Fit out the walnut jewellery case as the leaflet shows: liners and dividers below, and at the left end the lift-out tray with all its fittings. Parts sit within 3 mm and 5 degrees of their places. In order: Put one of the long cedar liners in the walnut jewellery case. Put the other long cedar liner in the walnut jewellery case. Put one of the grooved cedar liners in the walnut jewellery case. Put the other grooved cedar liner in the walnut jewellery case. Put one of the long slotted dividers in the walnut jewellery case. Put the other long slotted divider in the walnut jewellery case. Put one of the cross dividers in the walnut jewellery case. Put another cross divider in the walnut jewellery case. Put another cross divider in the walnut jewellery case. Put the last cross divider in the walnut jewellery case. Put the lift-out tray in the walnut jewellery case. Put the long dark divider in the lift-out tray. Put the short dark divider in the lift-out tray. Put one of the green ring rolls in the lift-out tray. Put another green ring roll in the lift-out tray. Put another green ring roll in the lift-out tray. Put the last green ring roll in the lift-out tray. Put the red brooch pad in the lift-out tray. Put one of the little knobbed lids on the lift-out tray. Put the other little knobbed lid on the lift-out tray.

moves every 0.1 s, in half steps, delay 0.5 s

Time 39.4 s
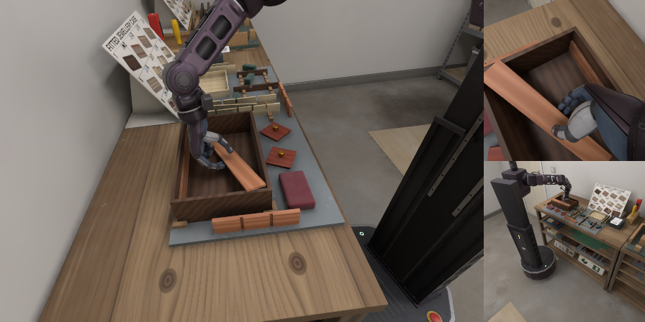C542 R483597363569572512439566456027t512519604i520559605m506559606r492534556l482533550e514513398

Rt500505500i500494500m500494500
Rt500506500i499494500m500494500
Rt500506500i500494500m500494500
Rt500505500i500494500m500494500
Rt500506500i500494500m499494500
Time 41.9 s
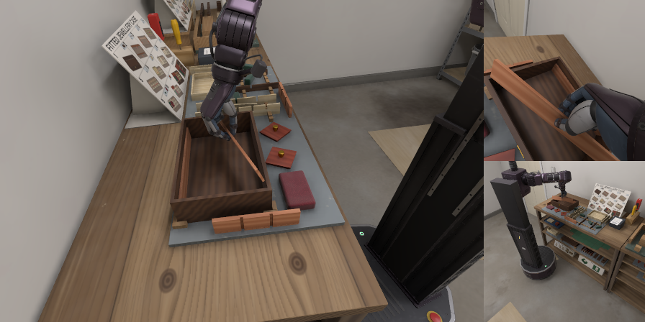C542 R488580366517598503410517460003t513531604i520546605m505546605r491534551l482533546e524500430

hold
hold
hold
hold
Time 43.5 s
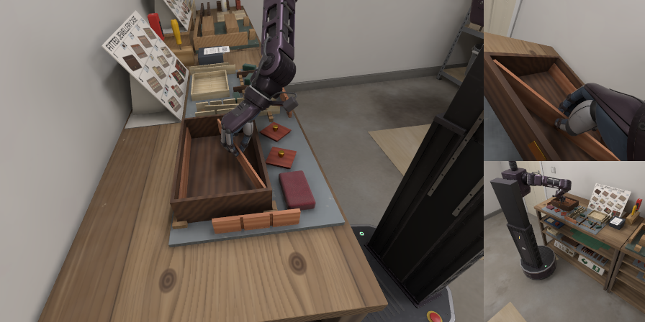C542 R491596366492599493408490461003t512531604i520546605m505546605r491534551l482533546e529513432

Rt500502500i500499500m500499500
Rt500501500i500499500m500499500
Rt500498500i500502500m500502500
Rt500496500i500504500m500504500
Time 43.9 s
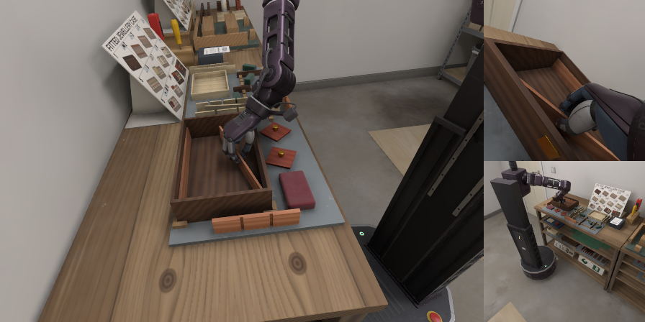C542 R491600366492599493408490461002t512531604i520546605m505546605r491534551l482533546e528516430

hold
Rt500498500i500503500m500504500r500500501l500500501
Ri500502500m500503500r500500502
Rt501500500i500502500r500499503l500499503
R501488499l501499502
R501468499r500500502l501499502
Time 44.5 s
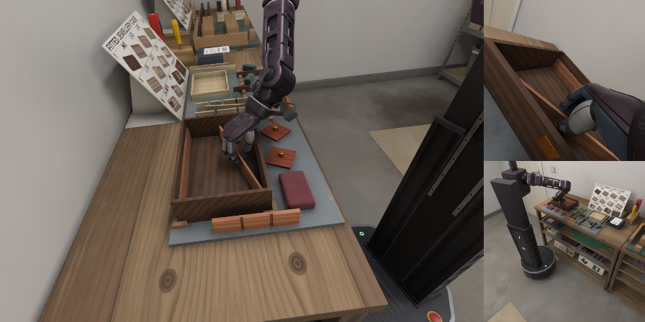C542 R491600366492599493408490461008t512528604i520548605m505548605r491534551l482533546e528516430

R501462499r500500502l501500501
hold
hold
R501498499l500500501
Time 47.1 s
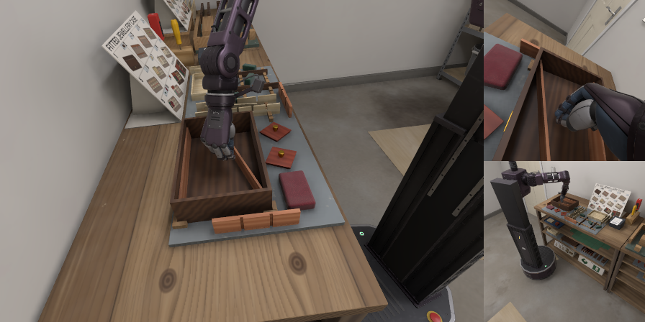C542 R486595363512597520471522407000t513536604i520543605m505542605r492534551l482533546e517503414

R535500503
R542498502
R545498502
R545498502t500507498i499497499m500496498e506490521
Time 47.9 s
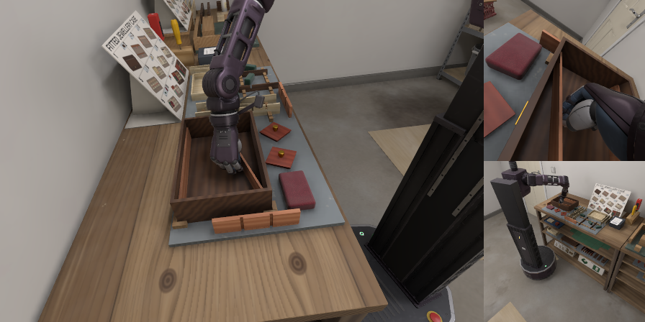C542 R491605363513596524483526405000t513536604i520543605m505542605r492534551l482534546e518512412

Rt501510496r500501498
R501498499t501509496
Rt500502499i500498499m501499499
Rr500499501l501500501
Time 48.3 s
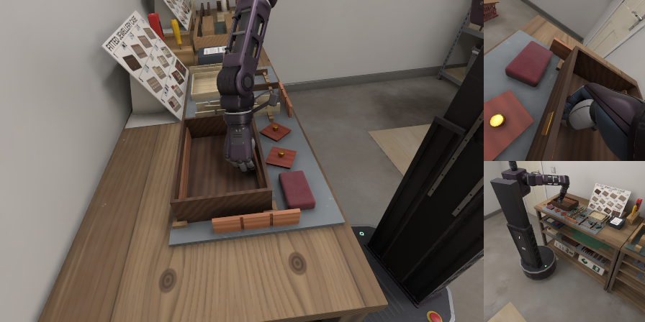C542 R498605363513596524483526405000t513537604i520543605m506541605r492535550l482534545e519510416

Ri500499500r500499502l501499502
R501498499
R494480497t500501499i500501500m499500500
R485452495t500494500i501506500m500507500r500500503l501499502
R481420488500498500500t499488501i501510501m500512501r500500503l500499505
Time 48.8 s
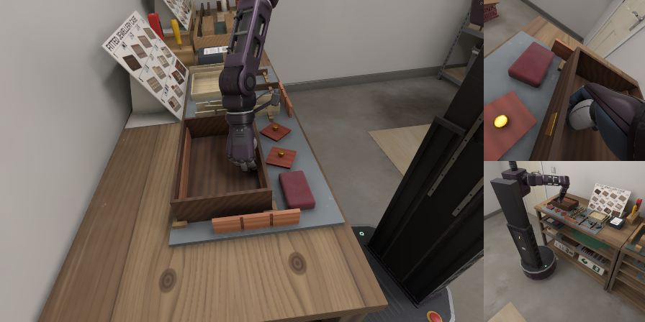C542 R499605364513596524483526405000t513537604i520543605m505541605r492536547l482535543e519511417

R487398477501496501500t499487500i500510500m500512500r500500503
R499410441503488503500t500492500
R511446403505482506500r500500502e469466431
R516478370507476507500
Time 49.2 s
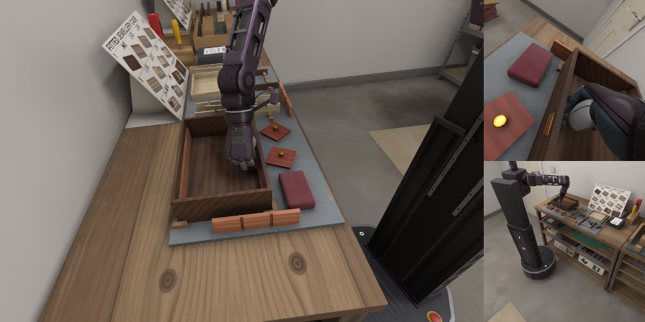C542 R498603363513596524483526405000t513536604i520544605m505542605r492535550l482534545e519510417

R518494358507474507500
R518504366505474506500r500499501
R517512380504476507500e489516385
R514530418503484506500
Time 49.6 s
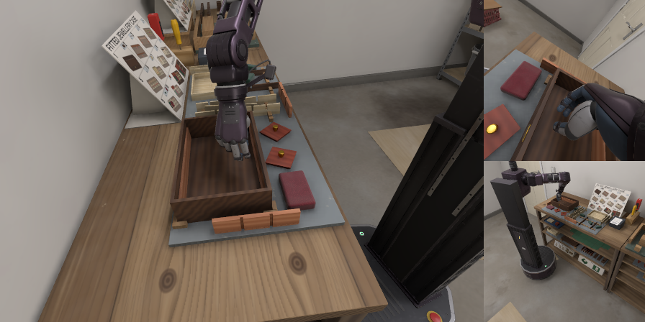C542 R496586356510596525488526404018t512524604i520554605m505555605r492535553l482533550e518502418

R509548459r500499501
R503546489
hold
hold
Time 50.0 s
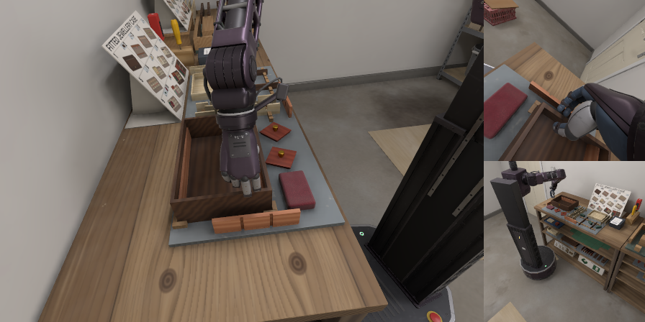C542 R498585331502595530503530405019t513524604i520555605m505555605r492535555l482533550e512501396

hold
hold
hold
R503500500
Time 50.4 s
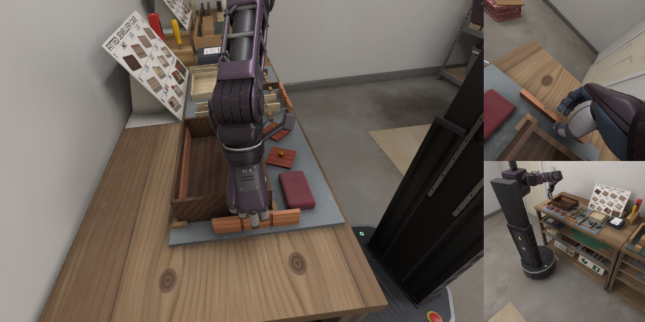C542 R499593323498595531507531405019t513524604i520555605m505555605r492533556l482533550e512507384

hold
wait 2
R501514499
R501528499
R503536500
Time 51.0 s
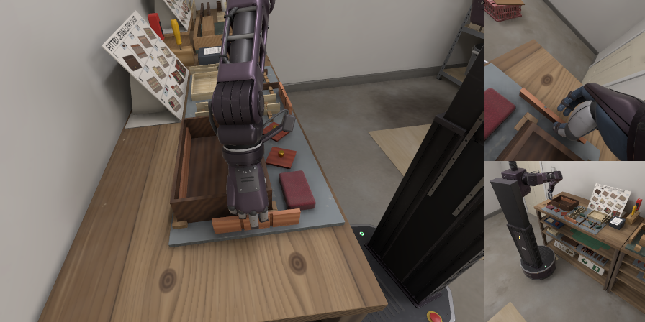C542 R499593323498595531507531405019t513524604i520555605m505555605r492533556l482533550e512507384

R504530499
R504518499
hold
hold
hold
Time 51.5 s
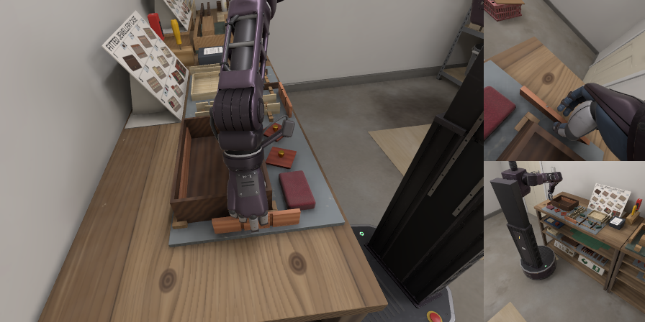C542 R499597323498595531507531405019t513524604i520555605m505555605r492533556l482533550e513509383

Rt500504500i500495500m500496500
hold
Ri500495500m500495500
Rt500503500i500495500m500495500
Rt500503500i500495500m500495500
Ri500494500m500495500
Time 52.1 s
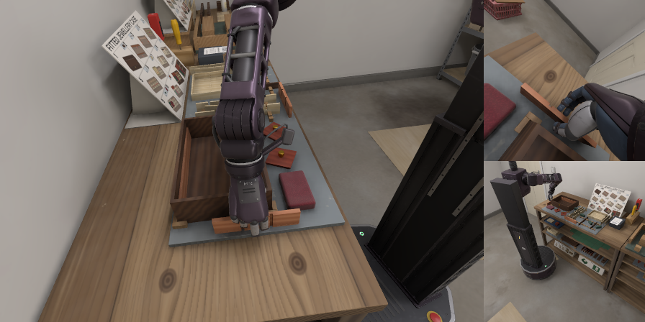C542 R499600323498595531507531405019t513524604i520555605m505555605r492533556l482533550e514512382

Rt499500500i499498500m500499500
Rt500506499i499497499m500499499r500500499
Rt501510497i498497498m500498498r500500497l500500498
Ri499497498l501500498
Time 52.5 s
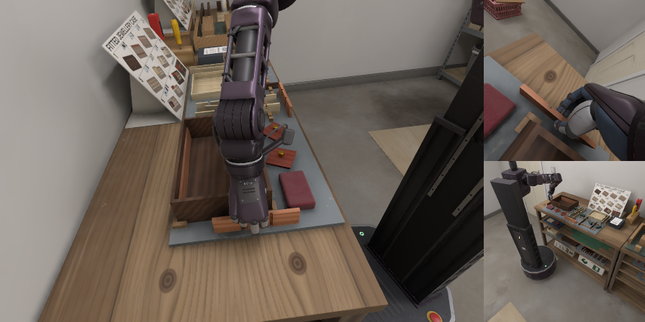C542 R499600323498595531507531405010t513527604i520550605m505550605r492533556l482533550e514512382

R501486499t501509497i499494498m500495498
R501462499r500500498l501500498
R501430499r500500498e488448514
R504406499r500500498l500500498e488428519
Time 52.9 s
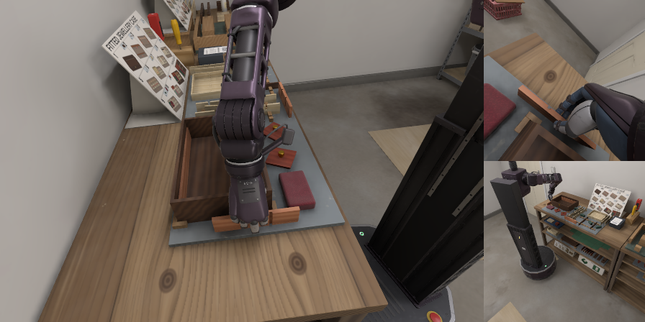C542 R499600323498595531507531405008t512527605i520547606m505548605r492533556l482533550e514512382

R501392504500498500500
R498388515t501508498r500500498l500500498
R488408543497494500500
R479440580494488500500
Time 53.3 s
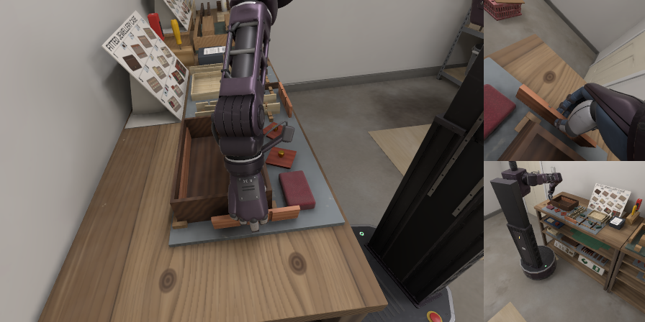C542 R499597323498595531507531405005t513529604i520547606m505548605r492533553l483533548e513511383

R471472606493484498500e515492604
R467492618493482498500i499495498r500501499l500501499e523508601
R467498618493482498500e528512594
R467500615493482498500e532516588
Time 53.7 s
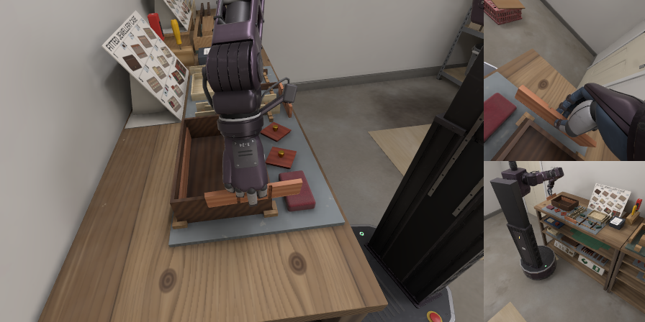C542 R499578324497595531508531405005t513529604i520547606m505547605r492533551l482533546e511497388

R467500615493482498500e534512578
R466498616493482498500r499501499l500501499
R465500618494482497500
R466500616494482497500
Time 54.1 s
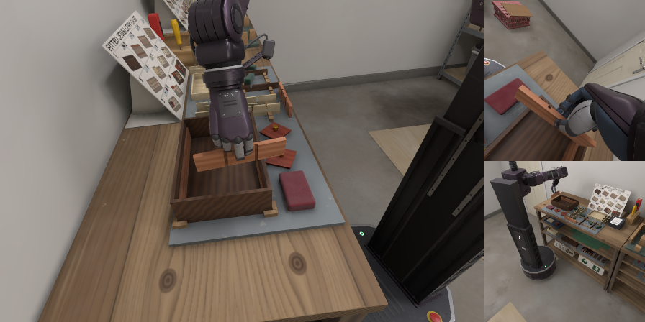C542 R493570342495596526517526405005t513529604i520546606m505547605r492533549l482533544e514494407

R468502612493482498500
R469506605493484498500
R477520581496488498500e503514503
R488540543
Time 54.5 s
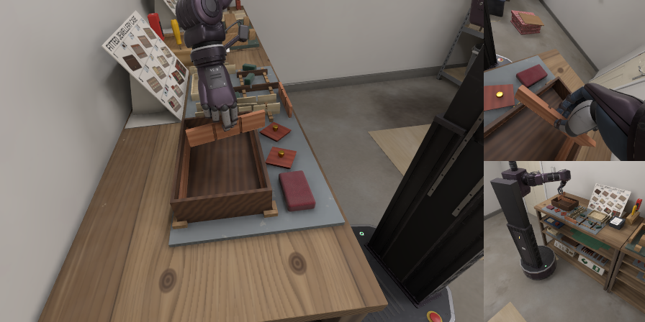C542 R486570365494598520528521406005t513529604i521546606m505547605r492534548l482534544e520497422

R497542511
R500526500
hold
hold
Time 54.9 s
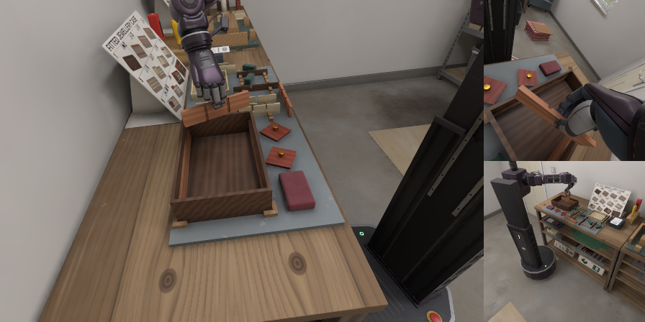C542 R479571387494599514539516409005t513529604i521546606m505547605r491535548l482535543e524500429

hold
hold
R503500497
hold
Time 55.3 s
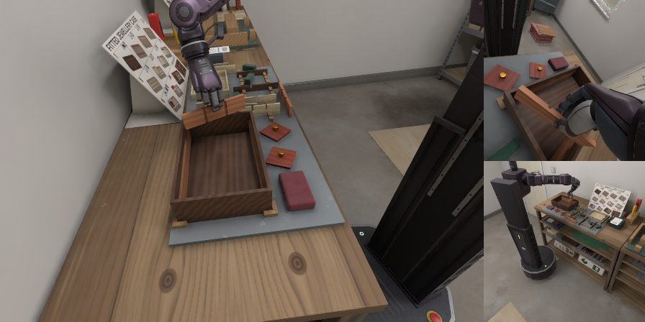C542 R477578392494599513542515410005t513529604i521546605m505547605r491535548l482535543e524504428

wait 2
R506518497497504500500t502509497r500501500
R506538497494508500500
R506556497
R503560497
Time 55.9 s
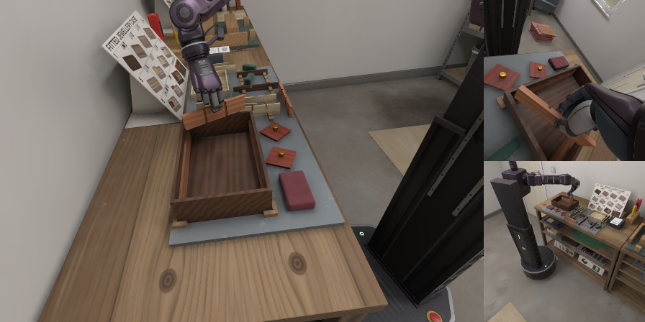C542 R477578392494599514542515410005t513529604i521546605m505547605r491535548l482535543e524504428

R506562500
R507558502
R507548502
R504538502
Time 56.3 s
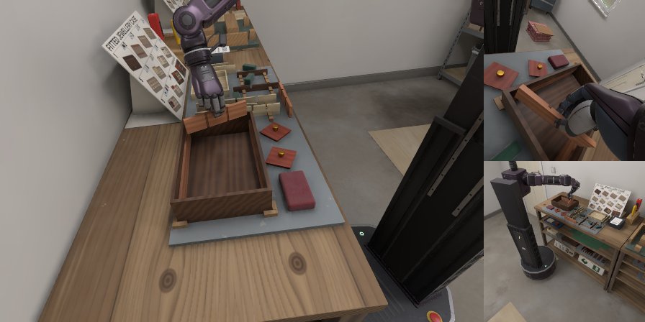C542 R478583392494599512539513409005t513529604i521547606m505547605r491535548l482535543e524506427

R503522500
hold
hold
Rt501506498i499497499m500497499
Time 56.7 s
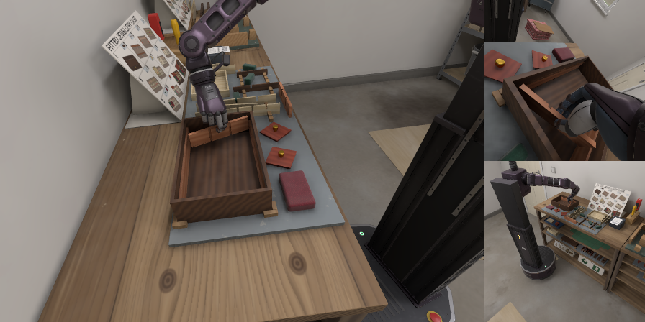C542 R479595392495599511538512409005t513529604i521547606m505547605r491536548l482535543e523513423

Rt500502500i500499500m500499500
Rt500499500i500501500m500501500
Rt500497500i500503500m500503500
Rt500496500i500505500m500505500
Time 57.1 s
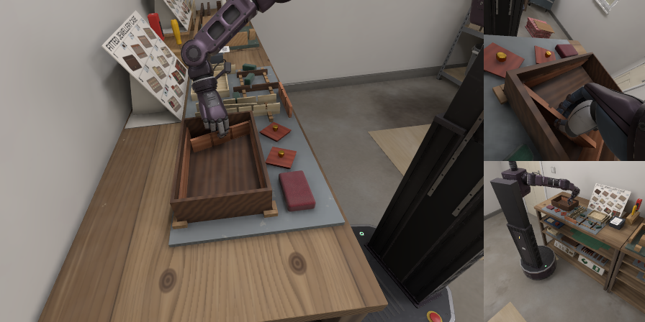C542 R479599393494599511538513409005t513529604i521546605m505547605r491536548l482535543e523517421

hold
Rt500499500i500505500m500504500r500499502l500499502
Rm500503500r500498503l500499503
R503494497r500499505l501498503
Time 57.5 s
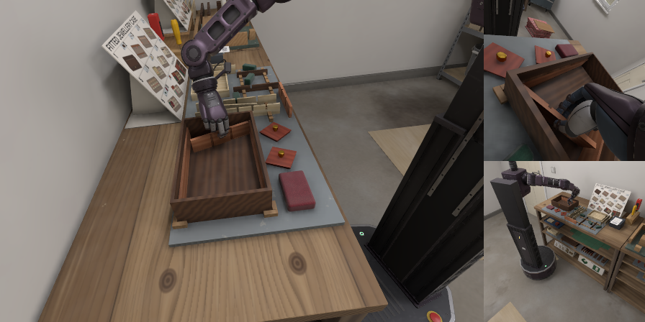C542 R479599393494599511538513409008t513527605i521547606m506547605r491536548l482535543e523517421

R503478497i499501500l500499504e497482508
R501462499r500499503e498472515
R503466500r500500502l500500503e501476516
Rr500500502
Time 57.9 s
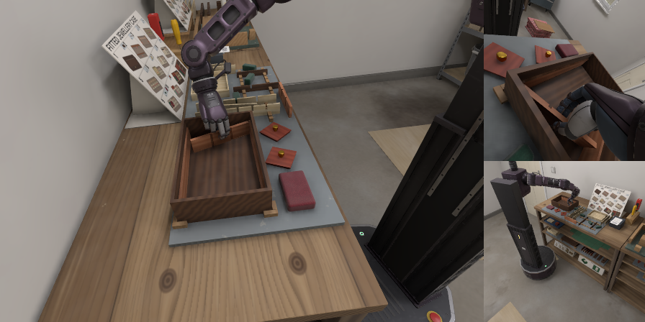C542 R479599393494599511538513409016t513524604i521553606m506553605r492535549l482534544e523517421

hold
Rr500500501
Rr500500501
R505498493507486505500t500504500i500494500m500495500
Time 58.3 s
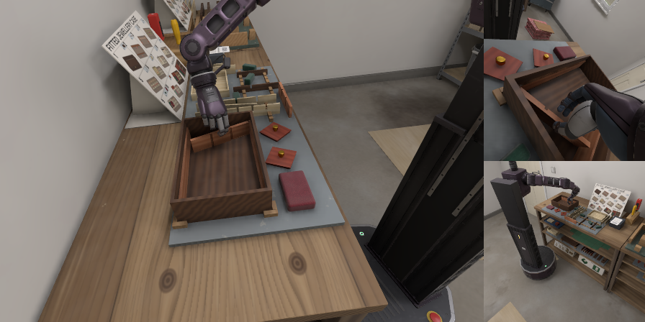C542 R479594393494599511538513409017t513525604i520554606m506554605r492534553l482533548e523514423

R509498483519460512500
R512498472532436520500t500504500i500494500m500495500
R514500468539424524500t499504500i500494500m500495500e477468469
R514508471539426524500t499504500i500494500m500495500
R514524476535434520500t500504500i500494499m500495500
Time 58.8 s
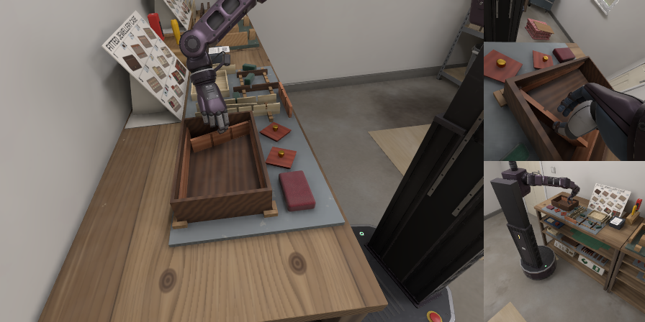C542 R479594393494599511538513409017t513525604i520554606m506554605r492534555l482533550e523513424

R509542483525454515500t500504500i500496499m500495500
R506556492512476508500t500504500
R503552497t500504500
R503532503t500505498i499497499m499497498r500500499
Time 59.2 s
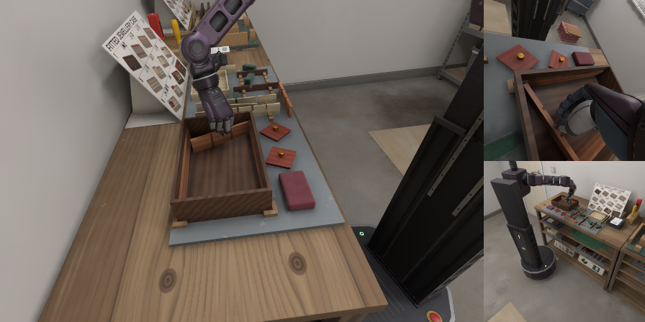C542 R480594389477595523565533431006t513529604i520547606m506548605r492534556l482533550e520509420

R501512510500500500500t501509496i499495498m499495497r500500498l500500498
R501502518t500505498i499497499m500497498r500500497l501500498
R502500528m500498499
R500498533r500500498l500501498
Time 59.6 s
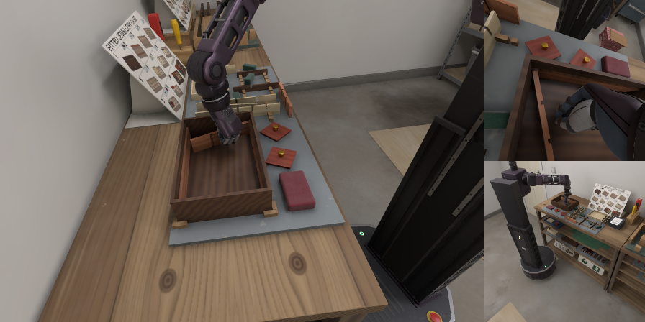C542 R481600386459586529578550463000t513533605i520542605m506543606r492534556l482533550e518510413

R500498535r500501498
R499498534
R499498528t501506498i499497499m500497499e502494511
R499498517t501510496i499495498m499495498r500500499l501500499
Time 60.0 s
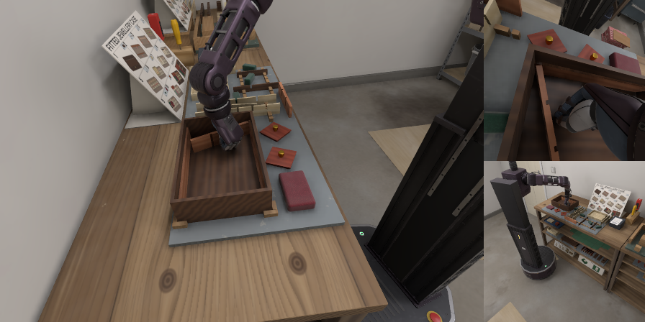C542 R481605388459586529579550463000t513535604i520541605m505541605r492534554l482533548e518513412

R501498507t501512496i498494498m499494497r500500498l500500498
hold
Ri498495498r500500498l500500498
Rr500501498l500501498
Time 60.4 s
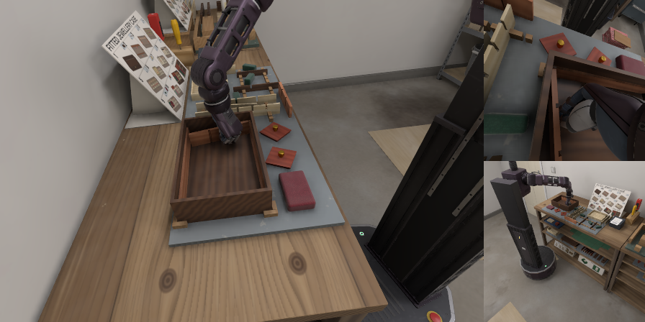C542 R480605395459586529579550463000t512535604i520541605m505542605r492534551l482534546e520513416

Rt501506498i500497499m500497499
Rt501503499i500499500m500499500l501500500
Rt501503499r500500502l501499502
Rt500502499i500500499m500499499r500499503l501499503
